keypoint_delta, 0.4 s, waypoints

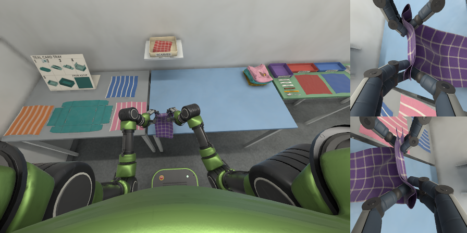R -37 724 418, -54 56 63, -2 -75 66, 0, tips 0 -6 143, 12 7 145, -12 7 145. L -124 730 410, 50 56 66, 2 75 -66, 0, tips 0 6 143, 12 -6 145, -12 -7 145. Base. Camera 1673, 0 88 48, 100 0 0

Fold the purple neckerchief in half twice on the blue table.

R500515530500500500500500500t500507497i500494498m500493497 L500515530500500500500500500t500493497i500507497m500506498 B500500500
